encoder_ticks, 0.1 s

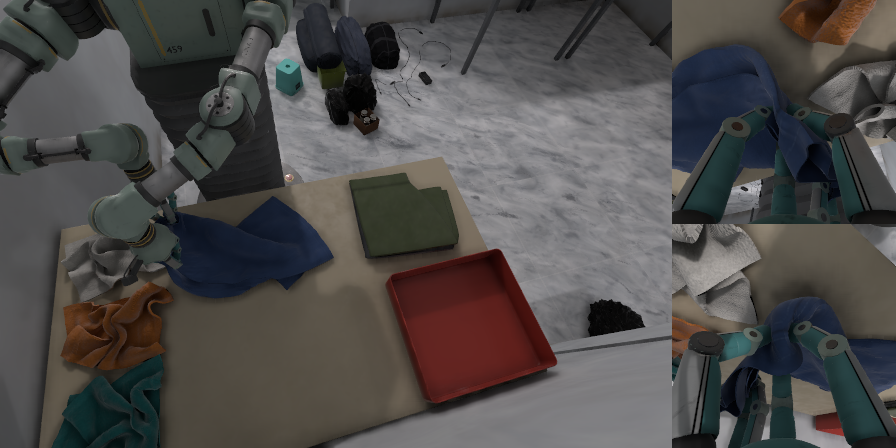R joints 78 45 -106 136 -160 95 160, 391 -176 96, 29 4 -96, 1 100 4, 7, tips 0 -20 143, 11 -2 146, -3 -2 146. L joints 79 -23 -96 40 -127 99 -57, 511 -178 97, 0 4 -100, -2 -100 -4, 2, tips 0 10 147, 6 -6 148, -8 -4 148. Torso joints 407. Base. Camera 885 98 897, -41 16 -90, 28 96 5
2935,2560,844,3597,225,3133,3866,7,0,-20,143,11,-2,146,-3,-2,146,2942,1789,951,2507,600,3176,1398,2,0,10,147,6,-6,148,-8,-4,148,407,0,0,2048

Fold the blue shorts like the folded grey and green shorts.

2909,2569,859,3579,239,3092,3866,27,0,-2,134,-25,-14,118,29,-16,116,2908,1793,1019,2505,492,3225,1373,38,0,-19,128,-28,16,116,26,15,117,407,0,0,2048
